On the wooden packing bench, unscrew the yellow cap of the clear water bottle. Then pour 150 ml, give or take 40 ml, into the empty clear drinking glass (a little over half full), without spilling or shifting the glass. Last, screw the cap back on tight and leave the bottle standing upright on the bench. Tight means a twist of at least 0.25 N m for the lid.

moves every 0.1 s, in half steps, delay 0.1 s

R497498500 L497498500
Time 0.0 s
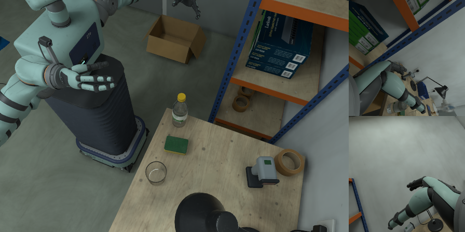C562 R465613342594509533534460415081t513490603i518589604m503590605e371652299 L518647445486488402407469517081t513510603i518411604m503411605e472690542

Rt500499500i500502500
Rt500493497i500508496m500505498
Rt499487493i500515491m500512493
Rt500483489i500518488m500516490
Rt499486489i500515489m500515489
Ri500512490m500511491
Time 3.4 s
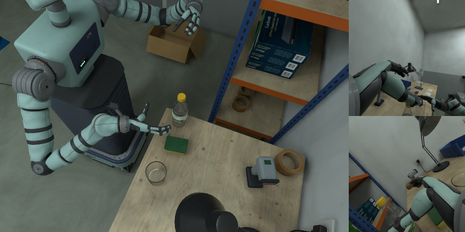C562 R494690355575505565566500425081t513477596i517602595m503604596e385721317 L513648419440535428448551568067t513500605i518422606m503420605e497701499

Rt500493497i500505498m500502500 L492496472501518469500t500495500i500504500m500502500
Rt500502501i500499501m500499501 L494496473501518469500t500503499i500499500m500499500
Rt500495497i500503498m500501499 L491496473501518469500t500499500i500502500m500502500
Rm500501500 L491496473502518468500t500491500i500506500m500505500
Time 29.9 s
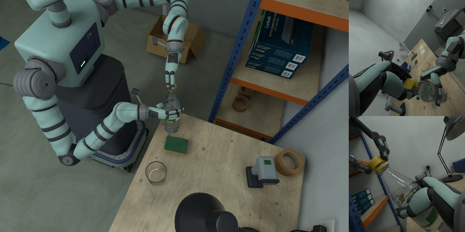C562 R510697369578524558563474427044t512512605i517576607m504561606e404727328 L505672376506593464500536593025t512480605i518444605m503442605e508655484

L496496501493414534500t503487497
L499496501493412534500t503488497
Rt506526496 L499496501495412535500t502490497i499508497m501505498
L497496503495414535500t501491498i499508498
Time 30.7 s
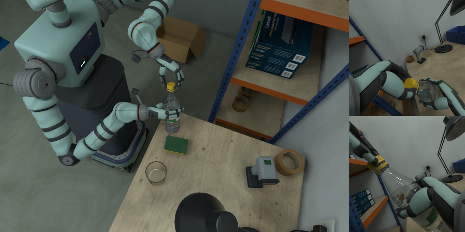C562 R510697369578524558563473427044t512512605i518576607m504561606e404728328 L505672375504592462401510512025t514480604i518443606m503442605e502634469

L496496504498418532500e448434439
L496498504499424531500t499485496i500513496m501506498e411398438
L496496504498430527500t499488497i500511497m501505498e387390439
Rt509526496 L497490506497434523500t498491498i500509498m500504499e395424439
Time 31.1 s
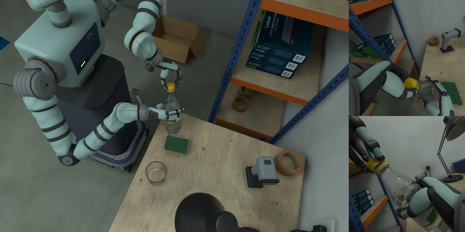C562 R510698369578523558563473427044t510512605i518576607m504561606e404728328 L505673376504593462412485454024t514480604i518443606m503443605e488617456

L497488506498456516500t499489498e433464459
L497488506498482507500t499487497i499510497
L500488508t499487497
L500488508t499488497i499509497
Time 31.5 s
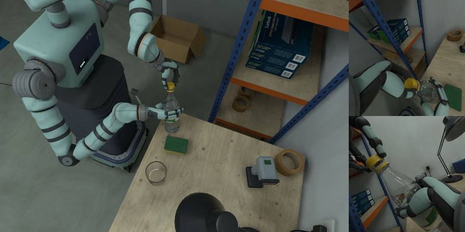C562 R510697369578523558563473427044t513512605i518576607m504561606e404728328 L505671376505592462429476433025t514480605i518444606m503443605e473606448

L496490507
hold
Rt502526496 Lt500487497
Lt501486497i499509498
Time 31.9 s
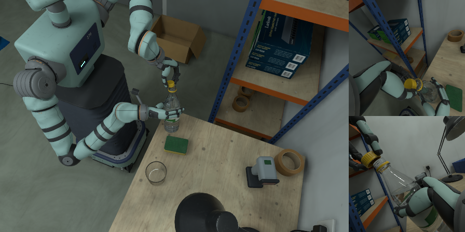C562 R510697369578524558563473427044t516512605i517576607m504561606e404728328 L504670376505592462429476433025t512481605i518444605m503443605e473606448

L500496503m501505498
L500482508
L497464517
R488488490499504501500t501526496 L494456522t501487497m500504499
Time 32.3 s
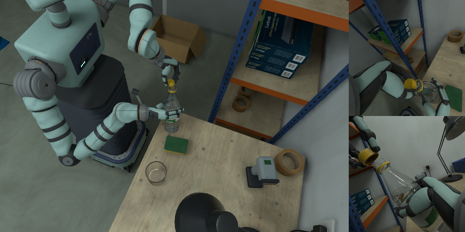C562 R510698369578524558563474427044t515512605i517576607m504561606e404728328 L505668377505592462429477433025t512481605i518444605m503443605e473605449

R472478471494508503500e482486478 L494458520i500508498
R459470451490512504500e471478464 L495470513t501488497
R449464435487516504500e464472457 L497486506
R444460426486518505500e459468454 L498496504
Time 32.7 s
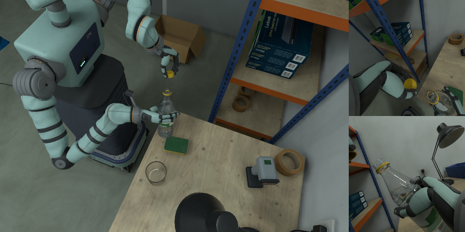C562 R504693360581528551558472424044t514512605i517576607m504561606e400725324 L504661380505592462429476433025t512481604i518444606m503443605e471601453

R444456424484520507500e455462452
R444458424484520507500e449456455
R444462421484522507500e443456457
R446468417484522507500e437456463
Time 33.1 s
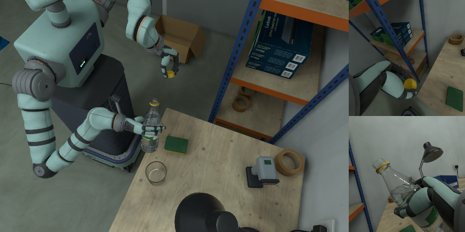C562 R491685342586536536548466419044t514512605i517576607m504561606e389717314 L504661380505592462429476433025t512481604i518444606m503443605e471601453

R449478411483522505500t501526496e430454470
R454488408483522505500e428458480
R460496406484524507500e434466491 Lt502487497i499509497
R467508404484524507500e442476500
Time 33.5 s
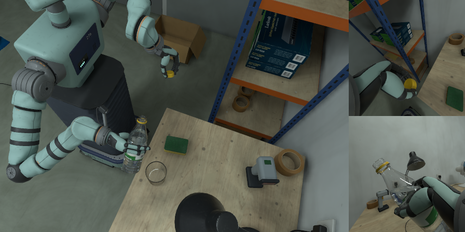C562 R481682321589543517536458417044t513512605i517576607m504561606e374707308 L504661380505592462429476433025t512481604i518444606m503443605e471602453

R473522407484522507500e452488507
R487540413484520507500e470508512 Lt502486497m501505498
R503558422486518505500e491524517 Lt501485496i499510497
R517574437490514504500e508538523
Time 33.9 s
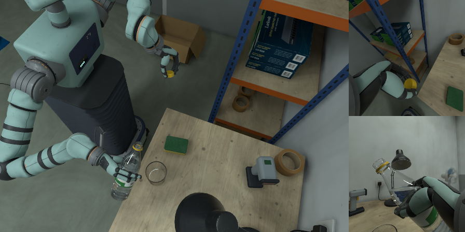C562 R476688302588547501527451417044t513512605i517576607m504561606e363705309 L504661380505592462429476433025t513481604i518444605m503443605e471602453

R527582450493510504500e521546525 Lt501484496i499511497
R525578465488506508500e521538519 Lt501483496m500505498
R515568478481504512500e512524513
R505548487480502514500e507510507
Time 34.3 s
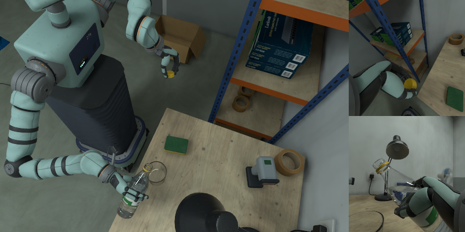C562 R482708289585551490523445420044t513512605i517576607m504561606e366713314 L504661380505592462429477433024t513480604i518444605m504443605e471602453

R496530496481502512500e501502501
R496514501488502508500 Lt502485497
hold
R500494503497500503500
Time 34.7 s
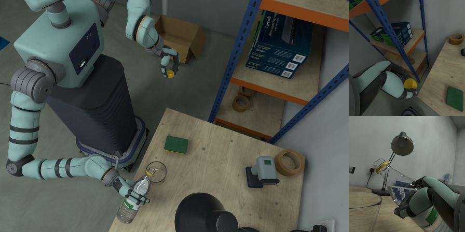C562 R482715288582555483526438426044t513512605i517576607m504561606e367715315 L504661380505592462429477433025t513481605i518444605m503443605e471602453

R497494503 Lt501486496i499509497m500504499
Lt501488497i499508498
R493498501493502507500 Lm500503499
R486502500484504515500 Lm501504499
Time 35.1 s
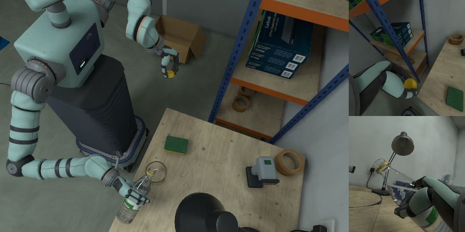C562 R482715287581556482527438427044t513512605i517576607m504561606e367715315 L504661380505592462429476433025t513481605i517444605m503443605e471602453

R486500500478504518500 Lt501486497i500510497
R492492497475502518500
R493486496475500518500
R494484497475500518500t502533489i500477498m500481493e501466477
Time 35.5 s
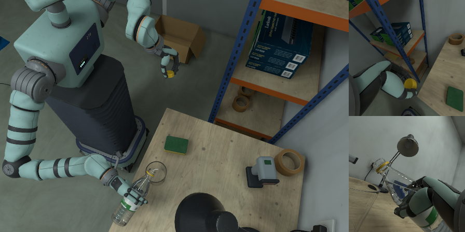C562 R480716286573562471534430437044t513512605i517576607m504561606e366712313 L504661380505592462429477433025t513481605i518444605m504443605e471602453

R496486498481500515500t502534489i500474496
R496490501487500510500
R497490503490500507500t502533489i500479495m501479493
R497488503493500507500t503535488i500479495m501476492
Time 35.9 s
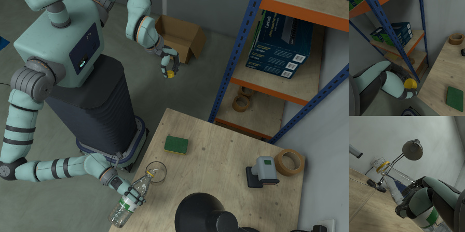C562 R479714285567564463540426446035t514515603i517566605m503559606e365707310 L504661380505592462429477433025t513481605i518444605m504443605e471601453

R497490503493500507500
R497492503491500505500
R498492504493500504500t502537488i500481496m499477491
R498492504496500504500
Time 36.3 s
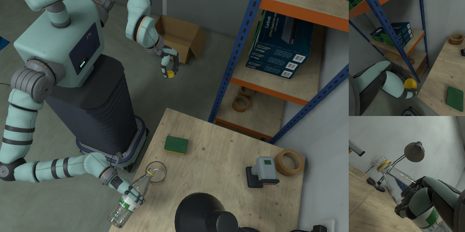C562 R479713284564565459543425450033t515514603i517563604m505557607e366705309 L504661380505592462429477433025t513481605i518444605m504443605e471601453

R497492503496500504500
R497492503t502538487m505478491
R498492504497500503500
R498492504496500504500
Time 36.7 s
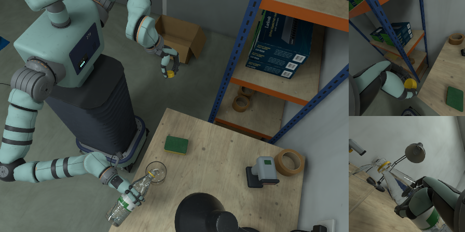C562 R479713284563565458545425451032t516514603i516562604m499555607e366704308 L504661380505592462429477433025t513481605i518444605m504443605e471601453

R497492503496500504500
R497492503496498501500
R498492504496498501500
R498492504497500503500
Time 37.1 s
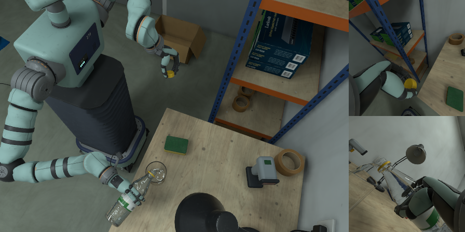C562 R478713284563565456546424454032t516514603i516562604m499555607e366704308 L504661380505592462429477433025t513481605i518444605m504443605e471601453

R497492503496502504500
R499492501
R500492503497500503500
R498492504497500503500
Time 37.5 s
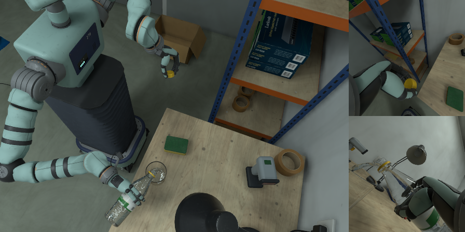C562 R478712284561565455547424455032t516514603i516562604m499555607e366703307 L504661380505592462429477433025t513481605i518444605m504443605e471601453

R498492504497500503500
hold
hold
hold
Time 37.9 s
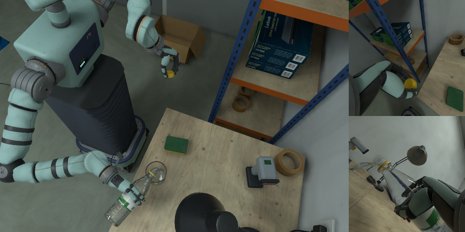C562 R479712284560565454548424456032t516514603i516562604m499555607e366703307 L504661380505592462429477433025t513481605i518444605m504443605e471601453

hold
hold
R497492506
hold
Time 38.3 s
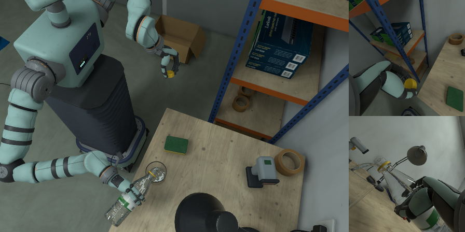C562 R479712284560565454548424456032t516514603i516562604m499555607e366703307 L504661380505592462429477433025t513481605i518444605m504443605e471601453

hold
hold
hold
hold
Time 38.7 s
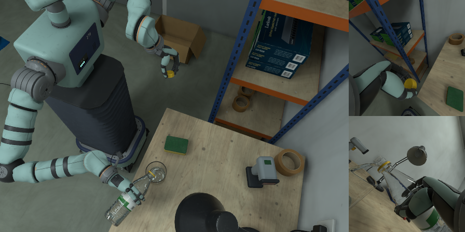C562 R478712284560565454548424456032t516514603i516562604m499555607e366703307 L504661380505592462429477433025t513481605i518444605m504443605e471601453

hold
hold
R500496503497496500500
R501498501497490500500
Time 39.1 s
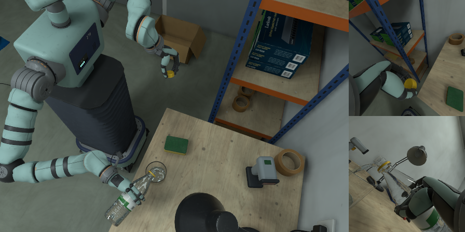C562 R479711285561565454548424457032t516514603i516562604m499555607e366703307 L504661380505592462429477433025t513481605i518444605m504443605e471601453

R500498500499490501500e495480491
R500496500499492501500
R501496501499494501500
hold
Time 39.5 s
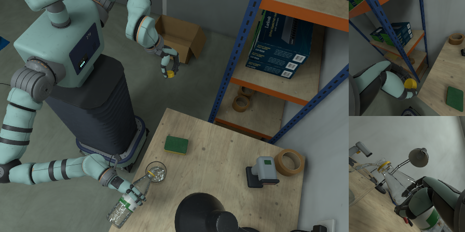C562 R479712284563564457551424461032t516514603i516562604m499555607e365700306 L504661380505592462429477433025t513481605i518444605m504443605e471602453

hold
hold
hold
hold
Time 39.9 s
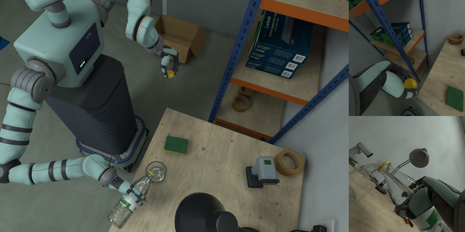C562 R479712284564564458552424461032t516514603i516562604m499555607e365699305 L504661380505592462429476433025t513481605i518444605m504443605e471601453

hold
hold
R497494503499500499500
R496494501
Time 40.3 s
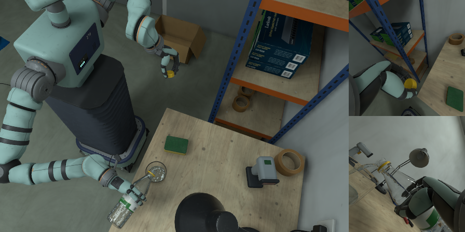C562 R479712284564564457551423461032t516514603i516562604m499555607e365699305 L504661380505592462429477433025t513481605i518444605m504443605e471601453

hold
hold
hold
hold
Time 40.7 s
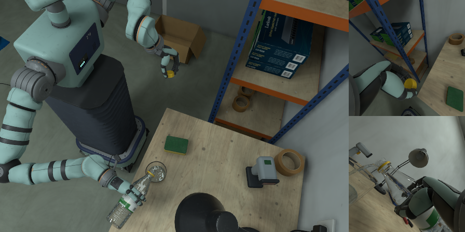C562 R479712284564564457551423462032t516514603i516562604m499555607e365700306 L504661380505592462429477433025t513481605i518444605m504443605e471601453

hold
hold
hold
R498496504500500500500
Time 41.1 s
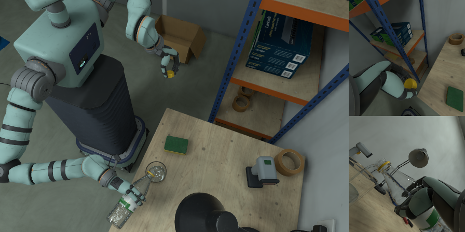C562 R479712284564564457551423462032t516514603i516562604m499555607e365700306 L504661380505592462429477433025t513481605i518444605m504443605e471601453

R498498504504500499500
R498498504509500495500
R498502504513502490500
R498506504517502489500
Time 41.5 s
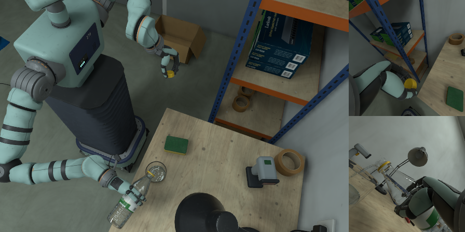C562 R479713284566564460548423458032t516514603i516562604m499555607e365701306 L504661380505592462429477433025t513481605i518444605m504443605e471601453

R500506506519500488500e500520511
R501506507519500485500
R501504507519500485500
R501502507519500488500
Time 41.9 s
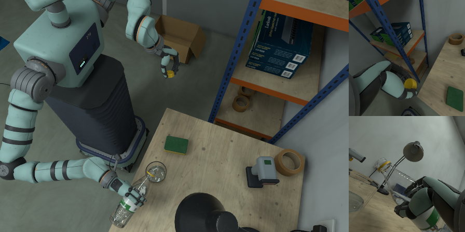C562 R480715285573561470540426446032t516514603i516562604m499555607e364707310 L504661380505592462429477433025t513481605i518444605m504443605e471601453

R501500510519500488500e503518511
R501498510520500486500e503518511
R504492510520500486500e505518511
R504486510519500488500e507516510
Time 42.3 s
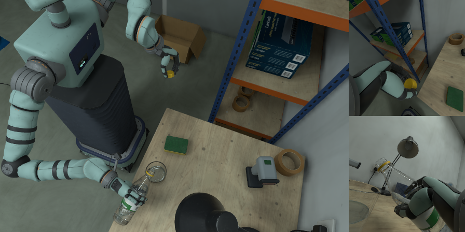C562 R481716287579557479532432434032t516514603i516562604m499555607e365712313 L504661380505592462429477433025t513481605i518444605m504443605e471602453

R503476511522500485500e506510506
R501464513525500482500e504504502
R498444524522498485500e502492493
R495426538519494488500e499480484
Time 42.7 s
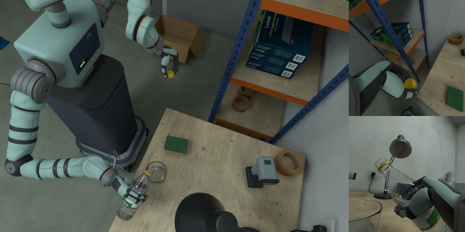C562 R482712288585551488525440424032t516514603i516562604m499555607e366714315 L504661380505592462429477433025t513481605i518444605m504443605e471602453

R490418551513492493500e496468479
R487416559509490497500e498462474
R488416563506488497500e504460472
R494422569507486496500e513464473
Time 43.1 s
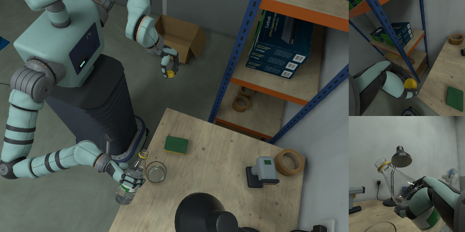C562 R480693301589546500527448419032t516514603i516562604m499555607e365709311 L504661380505592462429477433025t513481605i518444605m504443605e471601453

R505436578510484496500e529476478
R516452587511484497500e546492484
R526474591511482497500e558510494
R534496591513480496500e561526506
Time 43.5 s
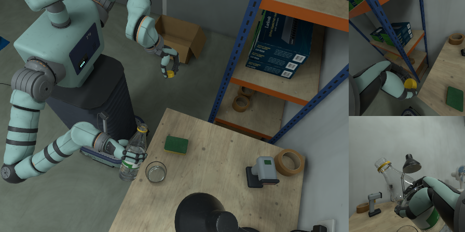C562 R483681318589543514534454418032t516514603i516562604m499555607e371704306 L504661380505592462429477433025t513481605i518444605m504443605e471602453

R541514590513478496500e562540519
R546524586513480496500e560544526
R547528585513480496500e557544531 L500498500501500501500
R547528585513480496500e554542537 L501500499
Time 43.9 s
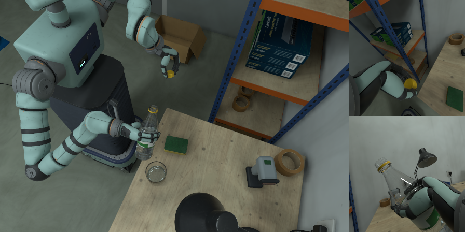C562 R492685338588537531545461420032t516514603i516562604m499555607e385713310 L504661380505592462429477433025t513481605i518444605m504443605e471601453

R546530583513480496500e551538540 L504502499501500504500
R547530585513480496500e547534541 L504504499501500504500
R547530582513482496500e546530542 L504504499503502503500
R542528576511482497500e540526539 L504502499503502503500
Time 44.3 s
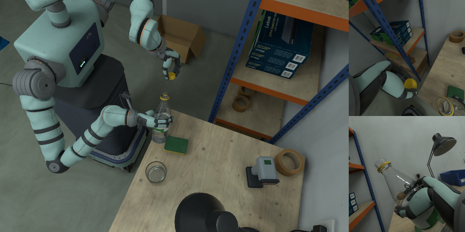C562 R503692357583530547555468423032t516514603i516562604m499555607e398722320 L505662379502593464430476433025t513481605i518444605m504443605e472603451

R534524565509486497500e533520532 L503504497501500504500
R524516549506490497500 L501502499501500504500
R512506527
R503502509500498500500 L499496501
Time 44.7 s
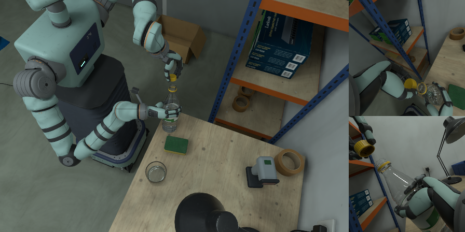C562 R511697369579525557562471427032t516514603i516562604m499555607e405727328 L506664378499594466430475433025t513481605i518444605m504443605e473605449

hold
hold
L498498504
hold
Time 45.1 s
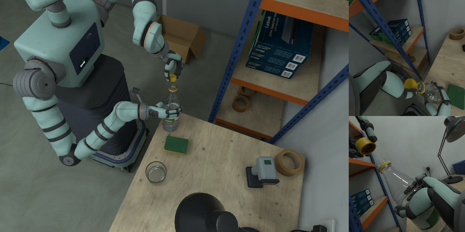C562 R511697370579524557562471427032t516514603i516562604m499555607e405727328 L506663378499594466430475433025t513481605i518444605m504443605e473605449

hold
R499498501
hold
hold
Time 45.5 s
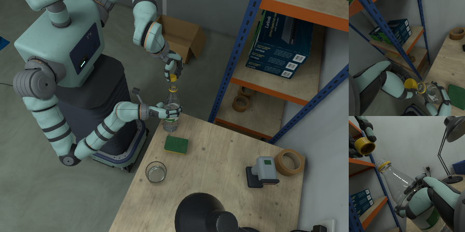C562 R511697369579524557562471427032t515514603i516562604m499555607e405727328 L506664378499594466430475433025t513481605i518444605m504443605e473605449

hold
hold
hold
hold
